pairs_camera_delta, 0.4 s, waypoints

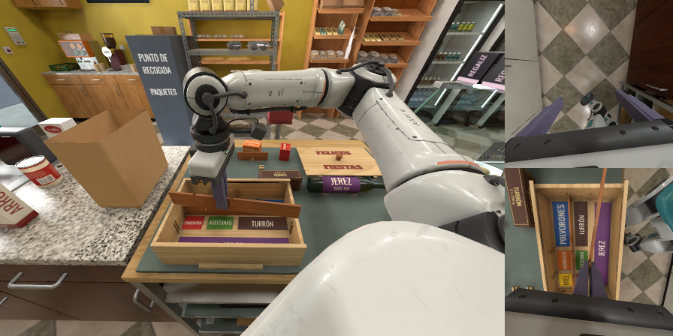R -74 86 419, 0 79 62, -16 61 -78, 4. L -451 468 20, 0 79 62, -18 -61 77, 128. Base. Head -40 38. Camera 474, 0 -79 -62

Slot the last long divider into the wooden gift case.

R: position x=-1 y=+29 z=+22 rotation rx=+0.3 ry=-2.1 rz=-0.2 grip=-4 | L: position x=+0 y=+0 z=+0 | base forward=+0 left=+0 turn_left=+0.0
